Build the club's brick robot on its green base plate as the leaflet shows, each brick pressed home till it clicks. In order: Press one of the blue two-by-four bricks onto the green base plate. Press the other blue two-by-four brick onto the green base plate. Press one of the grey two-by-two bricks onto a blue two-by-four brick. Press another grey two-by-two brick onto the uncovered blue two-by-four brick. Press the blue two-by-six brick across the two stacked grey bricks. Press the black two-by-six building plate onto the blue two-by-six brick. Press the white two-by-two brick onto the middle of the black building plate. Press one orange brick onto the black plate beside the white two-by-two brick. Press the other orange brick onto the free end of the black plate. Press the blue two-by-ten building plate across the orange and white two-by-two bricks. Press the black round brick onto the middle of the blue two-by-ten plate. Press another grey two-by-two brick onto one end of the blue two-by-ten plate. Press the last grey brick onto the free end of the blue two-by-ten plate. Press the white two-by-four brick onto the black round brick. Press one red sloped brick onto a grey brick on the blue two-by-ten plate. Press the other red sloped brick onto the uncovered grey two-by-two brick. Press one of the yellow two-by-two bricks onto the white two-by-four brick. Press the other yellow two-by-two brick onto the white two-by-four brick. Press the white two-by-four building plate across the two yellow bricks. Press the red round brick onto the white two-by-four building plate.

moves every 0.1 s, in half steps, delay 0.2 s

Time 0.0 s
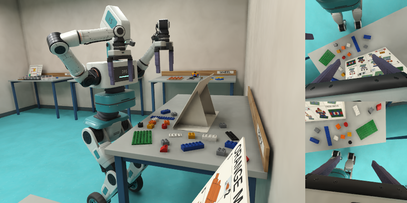C513 R457539536500600500439500421128e389484507 L518529567500600500561500579128e518474641

hold
R500494500 L500494500
R500482500e500482500 L500482500e500482500
R500466500e500464500 L500464500e500464500
R500454500e500456500 L500454500e500456500
R500450500e500456502 L500450500e498458498
R500454500e500458502 L500454500e498460498
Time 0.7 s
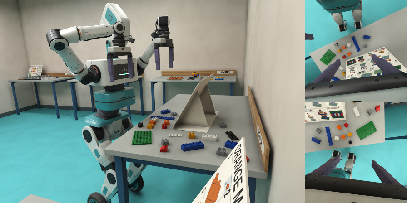C513 R457530536500600500439500421128e389478507 L518520567500600500561500579128e518468641

R500462500e500462500 L500464500e500462500
R500476500e500466496 L500476500e504464503
hold
hold
hold
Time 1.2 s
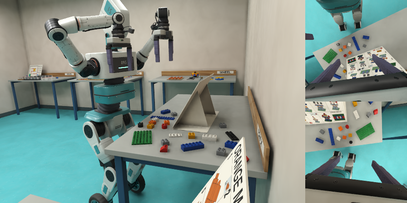C513 R457523536500600500439500421128e389468507 L518513567500600500561500579128e518459641

hold
hold
L499524512500500500460
L501552524500498500460
L502576536500482500460e523508540
L501594544500464500500e522506546
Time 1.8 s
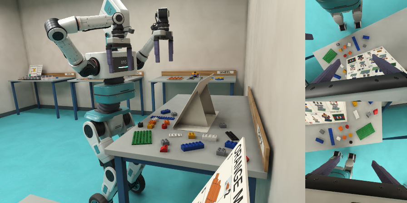C513 R457523536500600500439500421128e389469507 L518517569500600500561500579128e520460645

L502602548500448500460e519506544
L502604550500438500460e515504539
L502604550500432500466e508504531
L502602548500430500500e515514526
L500600548500430502500e537536524
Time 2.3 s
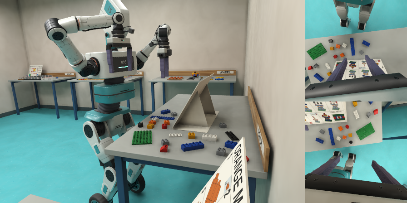C513 R457523536500600500439500421128e389469507 L518547583501600500515500599048e525461656

L500602548500430502500e547550523
L502604548500434500500e551566522
L502604548500442500500e553582526
L501602546500456500500e551590526
L501596542500472500500e543588523
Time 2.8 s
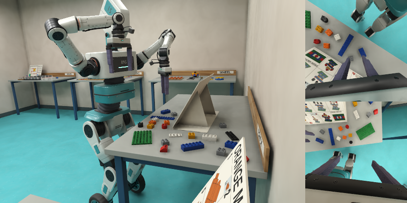C513 R457523536500600500439500421128e389469507 L518573595500600500459500591048e537477662

L501576528500488498500e528566513
L500554516e517546506
L501530506e510532503
L502514502500500500500e506522503
L502506500
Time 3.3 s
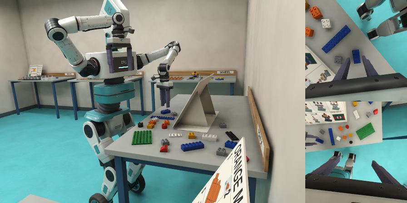C513 R457523536500600500439500421128e389469507 L518594603500600500443500582048e544494666

hold
hold
hold
L500518500
L500534500
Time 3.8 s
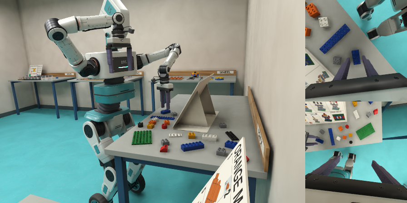C513 R457523536500600500439500421128e389469507 L519595603500600500443500582048e545495666

L498532500
L500520500
hold
L500502500
L500500500500500500460
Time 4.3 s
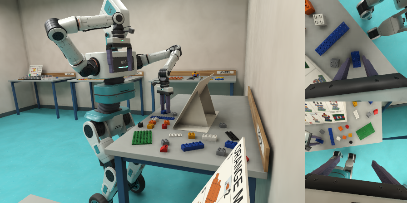C513 R457523536500600500439500421128e389469507 L519602603500600500443500582048e545499664

L500500500500500500460
L500500500500500500460
hold
hold
L500500500500500500469
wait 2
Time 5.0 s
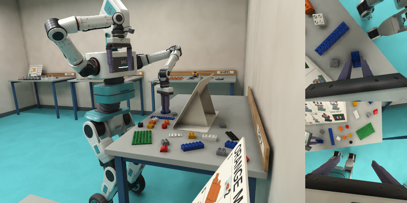C513 R457523536500600500439500421128e389469507 L519602603500600500443500582030e545499664

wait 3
L512482515
L526462533e498504569
L541444554e490506600
L546438563e480498605
L539444554e477496581
L529460539e481492557
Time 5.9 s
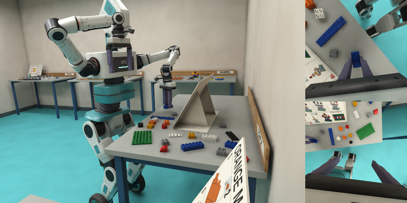C513 R457523536500600500439500421128e389469507 L526591613500600499443501582030e543499683

L517480520e489494527
Le499500506
L500500500
hold
hold
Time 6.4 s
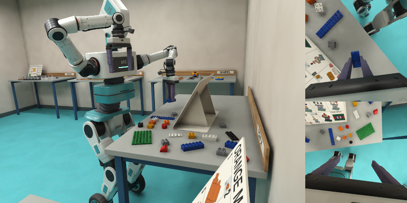C513 R457523536500600500439500421128e389469507 L530585619500600500443500582030e540498691

B501500496
B502500488
B504500478
L500498498 B506500470
B507500462
B508500454
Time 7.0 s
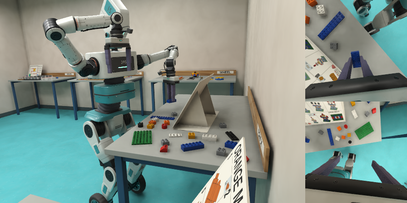C513 R453523534500600500435500424128e383469508 L531585613500600500447500585030e545498682

R498500500 L500500498 B509499447
B511499441
R498500498 B512499435
B513499430
B513499426
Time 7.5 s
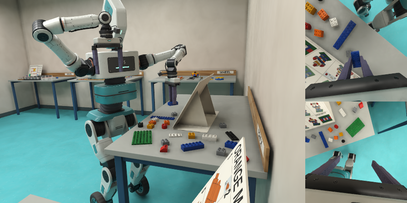C513 R437523525500600500420500440128e363469515 L530585585500600500468500595030e559498651

B513499423
B514499421
B515499420
B515499420
B514499421
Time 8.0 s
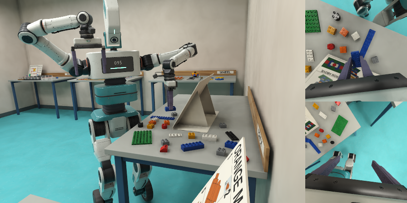C513 R415523520500600500407500464128e339469532 L521585553500600500494500600030e566498604

B513499423
B513499425
B513499429
B512499434
B511500439
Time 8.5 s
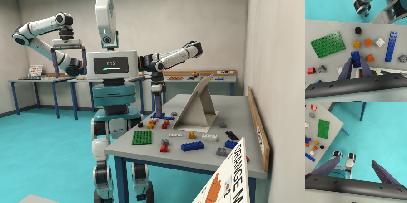C513 R390523522500600500400500493128e322469555 L501585522500600500524500597030e560498558

B510500445
B509500452
B507499459
B506500467
B504500476
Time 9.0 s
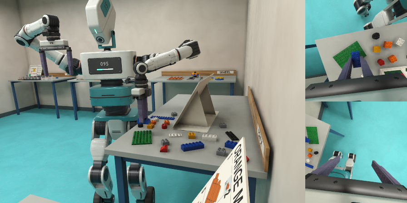C513 R372523527500600500401500516128e314469573 L480585502500600500545500589030e548498528

R502500500 L502500500 B503500484
R504500500 L502500502
hold
hold
hold
